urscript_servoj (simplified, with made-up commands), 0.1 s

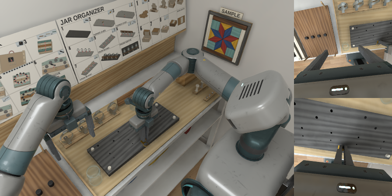R joints 90 20 -92 119 -91 89 -81, 469 -17 46, 0 -1 -100, 0 -100 1, 8. L joints 94 49 -64 114 105 -115 69, 516 276 238, 0 0 -100, 0 -100 0, 128. Torso joints 619. Base. Camera 13 413 887, 52 -51 -68, -70 -71 0
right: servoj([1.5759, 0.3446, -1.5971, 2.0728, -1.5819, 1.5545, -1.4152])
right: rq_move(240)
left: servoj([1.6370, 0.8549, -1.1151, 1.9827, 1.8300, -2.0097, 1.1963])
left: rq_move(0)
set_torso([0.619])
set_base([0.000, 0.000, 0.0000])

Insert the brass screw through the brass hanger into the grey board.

right: servoj([1.5775, 0.3449, -1.5959, 2.0738, -1.5797, 1.5558, -1.4146])
right: rq_move(255)
left: servoj([1.6370, 0.8554, -1.1150, 1.9835, 1.8302, -2.0095, 1.1967])
set_base([0.000, 0.000, -0.0002])
